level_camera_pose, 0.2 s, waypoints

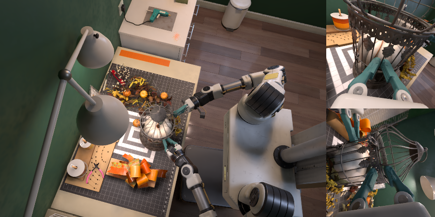R 121 989 386, -84 8 -54, -7 -100 -5, 15. L 76 1061 267, -51 31 80, 84 0 54, 1. Camera 1217, 5 92 38, 100 -6 0
R530747346416508446493400495015 L519765317449531580584500554001

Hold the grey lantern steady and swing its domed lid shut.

R533747348416509446493400495015 L519765317449531580584500554000
